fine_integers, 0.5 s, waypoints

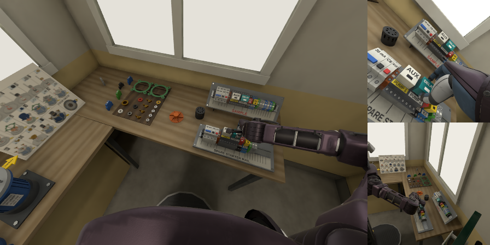R 452 -226 120, 0 -1 -100, 97 -24 0, 17, tips 14 18 104, 13 56 106, 6 38 53, -8 36 47, -18 35 43. Base. Camera 122 3 666, 56 5 -83, 8 -100 0
45216,-22590,11967,24656,19363,-123,1663,1358,1803,10445,1301,5649,10561,558,3802,5296,-822,3564,4672,-1841,3521,4295,0,0,0

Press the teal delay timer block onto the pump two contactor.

45193,-22551,11306,24658,19355,-116,134,1465,3102,10145,1482,4265,10163,558,3804,5288,-827,3577,4644,-1793,3444,4366,2,5,0
